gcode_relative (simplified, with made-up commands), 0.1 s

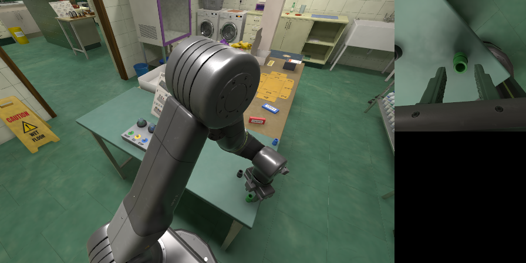R -128 -418 62, 0 0 -100, -85 53 0, 39. Base. Head -52 45. Camera -122 -67 696, 44 -56 -71, -79 -62 0

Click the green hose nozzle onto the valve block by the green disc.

G91 G1 X0.1 Y-0.1 Z-7.6
